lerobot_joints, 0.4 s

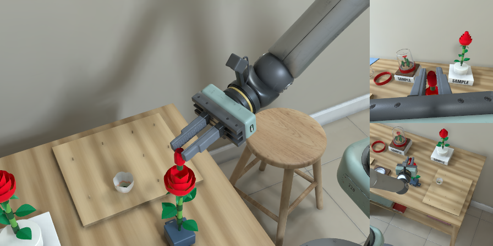R joints 32 8 5 141 126 55 24, 524 -86 270, 94 26 -23, 27 -96 2, 18. Torso joints 486. Base. Camera 759 399 849, -32 -65 -69, -90 43 1
{"j1.pos": 32.0, "j2.pos": 7.8, "j3.pos": 4.6, "j4.pos": 140.5, "j5.pos": 126.3, "j6.pos": 55.0, "j7.pos": 24.3, "grip.pos": 17, "t1.pos": 485.5, "forward.pos": 0.0, "left.pos": 0.0, "turn_left.pos": 0.0}

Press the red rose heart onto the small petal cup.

{"j1.pos": 31.8, "j2.pos": 11.0, "j3.pos": 4.4, "j4.pos": 141.4, "j5.pos": 128.3, "j6.pos": 57.4, "j7.pos": 20.4, "grip.pos": 10, "t1.pos": 485.5, "forward.pos": 0.0, "left.pos": 0.0, "turn_left.pos": 0.0}
